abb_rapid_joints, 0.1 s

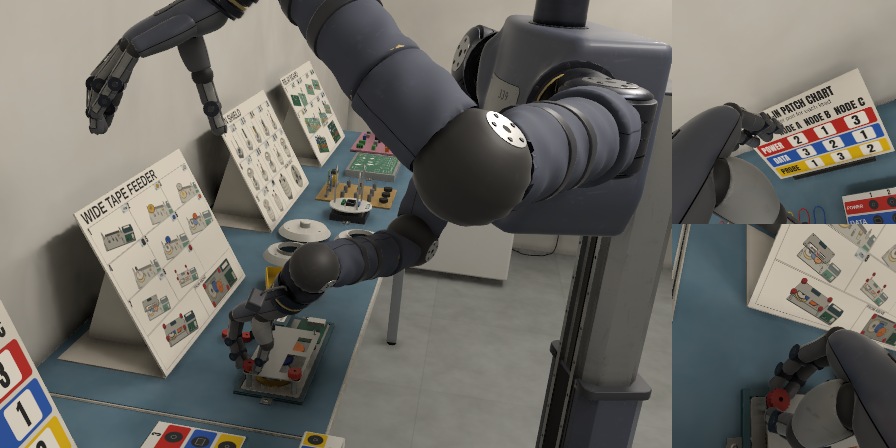R joints 16 -1 -50 91 -26 -103 87, 452 -27 51, 0 0 -100, 71 -70 0, 14, tips 15 32 124, 24 61 124, 6 61 125, -10 42 56, -22 42 51. L joints 92 51 -58 103 70 -98 44, 560 254 503, 0 0 -100, -100 0 0, 96, tips 15 12 123, 21 -106 124, 4 -106 125, -13 -107 122, -28 -104 102. Torso joints 862. Base. Camera 475 1068 699, -12 -93 -35, -99 10 7
T_ROB_R: MoveAbsJ [15.9,-1.2,-50.0,91.4,-26.4,-103.3,87.3], vmax, fine, tool0;
T_ROB_R: g_MoveTo 13.6;
T_ROB_R: Set_thumb [15.0,32.4,123.9];
T_ROB_R: Set_index [23.9,60.8,124.5];
T_ROB_R: Set_middle [6.4,61.2,125.0];
T_ROB_R: Set_ring [-10.2,42.5,55.9];
T_ROB_R: Set_little [-21.6,41.5,51.4];
T_ROB_L: MoveAbsJ [91.6,51.0,-57.7,103.0,69.8,-97.9,44.4], vmax, fine, tool0;
T_ROB_L: g_MoveTo 96.0;
T_ROB_L: Set_thumb [15.1,12.0,123.1];
T_ROB_L: Set_index [21.1,-105.7,124.2];
T_ROB_L: Set_middle [4.0,-106.2,125.3];
T_ROB_L: Set_ring [-12.5,-106.9,121.5];
T_ROB_L: Set_little [-28.1,-104.4,102.2];
Set_torso [861.9];
Set_base [0.0,0.0,0.0];

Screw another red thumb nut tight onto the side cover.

T_ROB_R: MoveAbsJ [15.8,3.0,-52.1,95.3,-22.9,-98.6,80.9], vmax, fine, tool0;
T_ROB_R: g_MoveTo 16.2;
T_ROB_R: Set_thumb [15.0,30.4,123.9];
T_ROB_R: Set_index [23.9,62.8,124.5];
T_ROB_R: Set_middle [6.4,63.2,124.9];
T_ROB_R: Set_ring [-10.3,41.1,56.2];
T_ROB_R: Set_little [-21.2,41.5,51.4];
T_ROB_L: MoveAbsJ [91.7,50.9,-57.7,103.0,69.8,-97.9,44.4], vmax, fine, tool0;
Set_base [0.0,-0.1,0.0];
